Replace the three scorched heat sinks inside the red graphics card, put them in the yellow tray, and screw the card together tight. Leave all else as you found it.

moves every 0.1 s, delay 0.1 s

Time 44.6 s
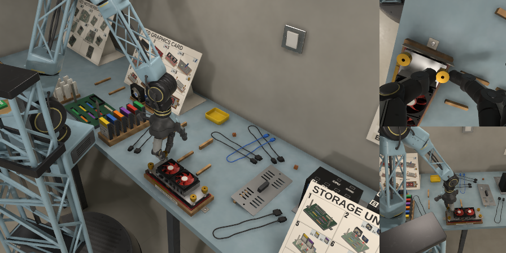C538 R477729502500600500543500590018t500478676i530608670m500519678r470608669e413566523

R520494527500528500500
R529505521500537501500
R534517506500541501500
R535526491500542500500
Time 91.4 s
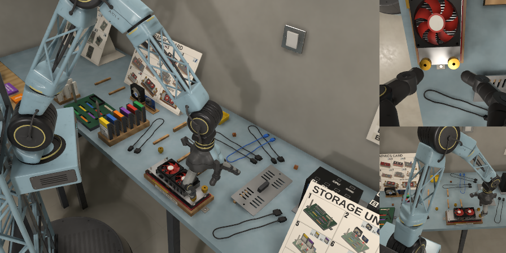C538 R511727455500600500579500561056t500459676i530624657m500538678r470625656e436574487

R501501505500508500500t500512500m500488500
R502501505500508500500t500503499i500499501m500496499r500498501
R502500505500508500500t500506499i500497503m500492498r500494505
R502500505500508500500t500503500i500501500m500498500r500501500
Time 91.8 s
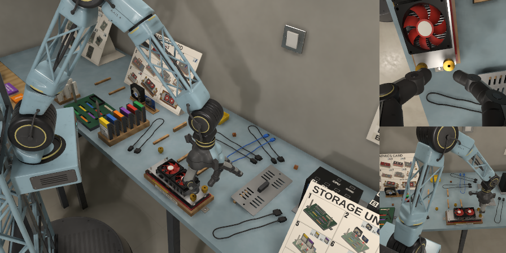C538 R511727457500600500585500552035t500469676i530624657m500527678r470624657e437574489

R502501506500508500500t500501500i500501500m500499500r500502499
R502502505500508500500t500504499i500497502m500495499r500499501
R501505504500508500500t500499500i500499500m500501500r500500499
R501510504500507500500t500502500i500499500m500497500r500499501
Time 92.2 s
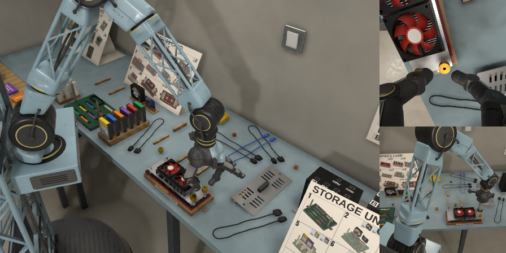C538 R512727459500600500592500540027t500472675i530622659m500523677r470623659e438575492

R501514503t500500501i500503498m500502501r500502498
R500514501t500501500i500501499m500499500r500501500
R500509500t500505499i500496504m500494498r500495504
R500503500500500499500t500503500i500501500m500498500r500501499
